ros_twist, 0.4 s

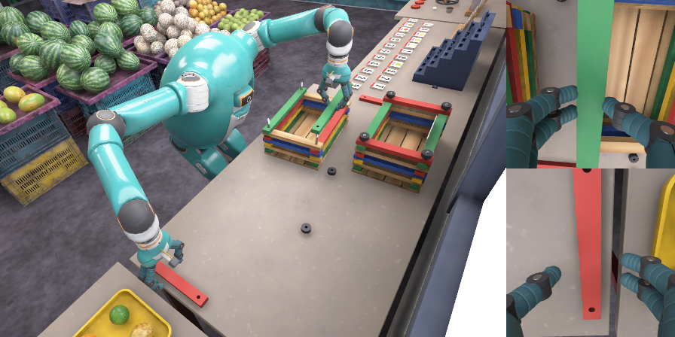R 297 -720 849, -1 0 -100, -14 -99 1, 61, tips 0 -40 145, 12 39 146, -12 39 146. L 520 -30 980, -1 0 -100, -100 8 1, 22, tips 0 20 145, 12 -20 146, -12 -19 146. Base. Camera 745 -940 1585, -39 61 -69, 89 45 -10

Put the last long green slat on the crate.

right_twist: {linear: {x: 0.000, y: 0.000, z: 0.000}, angular: {x: 0.00, y: 0.00, z: 0.00}}
right_gripper: {position: 0.062}
right_thumb: {thumb_x: 0.000, thumb_y: 0.000, thumb_z: 0.000}
right_index: {index_x: 0.000, index_y: 0.000, index_z: 0.000}
right_middle: {middle_x: 0.000, middle_y: 0.000, middle_z: 0.000}
left_twist: {linear: {x: -0.002, y: 0.000, z: -0.025}, angular: {x: 0.00, y: 0.00, z: 0.00}}
left_gripper: {position: 0.007}
left_thumb: {thumb_x: 0.000, thumb_y: 0.000, thumb_z: 0.000}
left_index: {index_x: 0.000, index_y: 0.000, index_z: 0.000}
left_middle: {middle_x: 0.000, middle_y: 0.000, middle_z: 0.000}
cmd_vel: {linear: {x: 0.000, y: 0.000}, angular: {z: 0.000}}
